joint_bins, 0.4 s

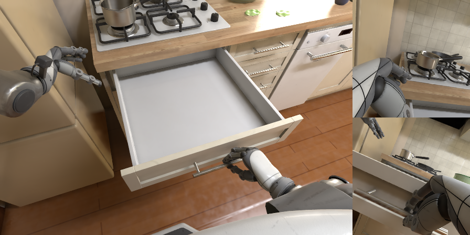R joints -50 41 3 140 -154 12 -158, 302 -263 794, 52 27 -81, 84 0 53, 0, tips 17 42 134, 26 60 135, 6 56 134, -11 54 131. L joints 34 37 -16 118 -144 64 -105, 637 66 1000, 31 -73 -62, -95 -24 -19, 104, tips 9 10 133, 25 -112 135, 7 -113 135, -11 -113 131. Torso joints 667. Camera 124 -26 1357, 57 -19 -80, -32 -95 0

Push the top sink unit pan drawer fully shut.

159 125 126 120 133 149 129 0 128 128 128 128 129 129 128 129 129 128 129 128 128 128 128 126 128 127 127 255 128 128 128 128 128 128 128 128 128 128 128 128 128
